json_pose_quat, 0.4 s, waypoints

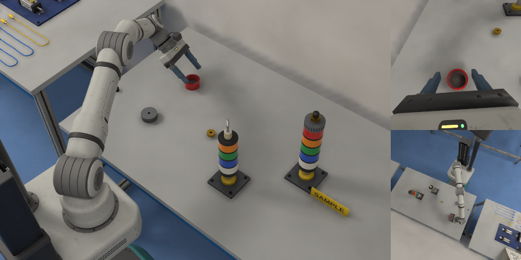R 685 256 820, 19 -68 -70, -96 -27 0, 75. Base. Camera -240 -897 2194, 41 51 -75, 74 -67 -6
{"arm": {"position": [0.685, 0.256, 0.820], "rotation": [0.232, 0.736, -0.558, 0.306], "gripper": 0.075}, "base": [0.000, 0.000, 0.000]}

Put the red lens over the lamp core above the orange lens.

{"arm": {"position": [0.684, 0.255, 0.785]}}
